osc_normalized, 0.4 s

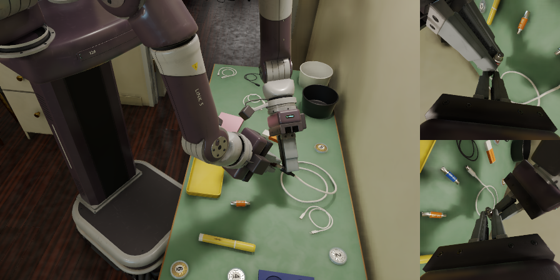R 534 33 119, 27 70 -66, 14 65 74, 13. L 568 65 104, 55 -48 -68, -48 49 -73, 11. Base. Camera 725 -437 660, -44 57 -69, 79 61 0

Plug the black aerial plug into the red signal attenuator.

[0.000, -0.003, 0.000, 0.000, 0.000, 0.000, 1.00, 0.060, 0.013, -0.027, 0.000, 0.000, 0.000, 1.00, 0.000, 0.000, 0.000]
